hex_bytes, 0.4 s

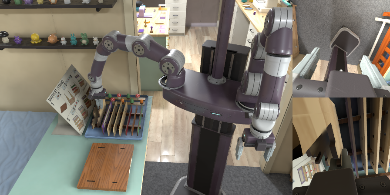R -320 933 1210, 0 100 -1, 100 0 -10, 6. L 376 741 626, 1 100 0, -100 1 9, 94. Base. Camera 1054, -2 59 81, 100 4 0

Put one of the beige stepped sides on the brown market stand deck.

6D18594267F480C6EDFFE800800800800800800000800800800
